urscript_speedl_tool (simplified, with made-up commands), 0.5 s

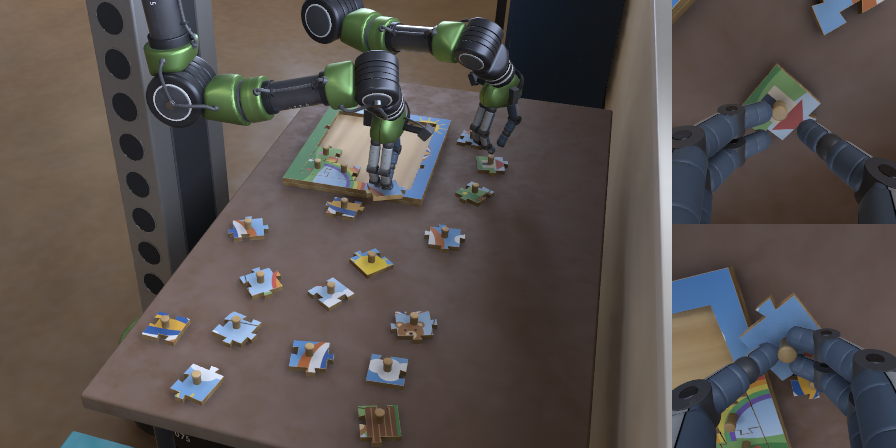R 92 776 1249, -1 100 -1, -40 -2 -92, 6, tips 0 -13 145, 12 11 146, -12 11 147. L 322 793 1413, 0 100 0, 85 0 52, 18, tips 0 18 146, 12 -17 147, -12 -17 147. Base. Camera 852, 0 58 82, 100 0 0

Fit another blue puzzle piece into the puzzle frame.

right: speedl(in_tool([-0.104, -0.110, 0.032, 0.00, 0.00, 0.66]), a=5)
right: rq_move(248)
right: set_thumb([0.000, 0.000, 0.000])
right: set_index([0.000, 0.000, 0.000])
right: set_middle([0.000, 0.000, 0.000])
left: speedl(in_tool([0.001, 0.000, 0.000, 0.00, 0.00, 0.00]), a=5)
left: rq_move(218)
left: set_thumb([0.000, 0.000, 0.000])
left: set_index([0.000, 0.000, 0.000])
left: set_middle([0.000, 0.000, 0.000])
set_base([0.000, 0.000, 0.000])
